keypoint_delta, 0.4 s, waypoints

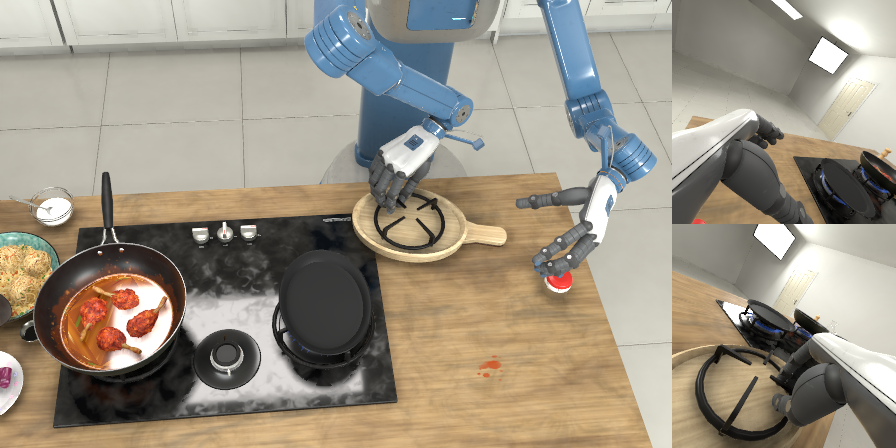R 201 1506 1215, -21 94 -28, -72 -35 -60, 14, tips 22 51 175, 30 88 179, 6 84 176, -18 84 171, -39 85 155. L 464 1306 984, -89 45 -9, -6 7 100, 136, tips 21 15 175, 30 -148 177, 6 -149 178, -18 -150 173, -40 -147 146. Camera 1549, 3 80 60, 100 -3 0

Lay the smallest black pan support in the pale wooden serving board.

R499501501519507513485492485t499483502i500501498m500513501r500507501l500508500 L500500500499500500499500500t500500500
